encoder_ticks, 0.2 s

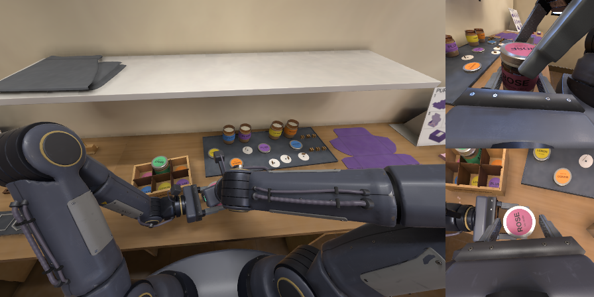R joints -22 3 32 132 -46 44 64, 314 -28 157, 49 16 -86, 30 -95 0, 82. L joints -10 37 -9 140 100 67 2, 317 -36 104, 15 -98 -14, -99 -16 0, 66. Torso joints 420. Base. Head -8 46. Camera 51 -11 635, 68 -9 -73, -13 -99 0
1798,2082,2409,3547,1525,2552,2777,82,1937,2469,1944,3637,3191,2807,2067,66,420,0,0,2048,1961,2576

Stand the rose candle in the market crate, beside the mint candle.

1845,2019,2368,3590,1623,2407,2480,82,1937,2469,1944,3637,3191,2807,2067,56,421,0,0,2048,1963,2576
